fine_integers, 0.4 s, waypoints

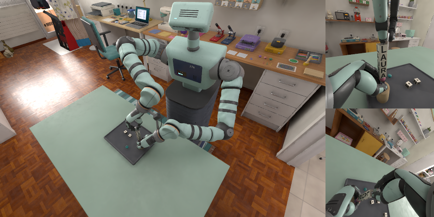R 582 -14 178, 1 0 -100, 74 -67 0, 5, tips 13 30 104, 18 49 105, 3 46 105. L 581 -13 65, -7 -71 -71, -100 9 0, 5, tips 12 -30 104, 17 -47 105, 4 -48 105. Base. Camera 819 331 718, -55 -42 -73, -57 82 -5
58212,-1359,17811,-28715,-12724,-101,501,1297,3028,10407,1771,4929,10487,334,4649,10497,58131,-1263,6489,16661,-18241,6884,484,1249,-2971,10364,1747,-4680,10509,363,-4750,10495,0,0,0

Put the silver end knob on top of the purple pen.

58177,-1387,18503,-25560,-18290,22,0,1377,3965,10094,1728,4235,10213,374,4260,10311,58084,-1219,6496,16658,-18237,6880,0,1346,-3549,10168,1747,-4269,10304,363,-4242,10293,2,13,-1
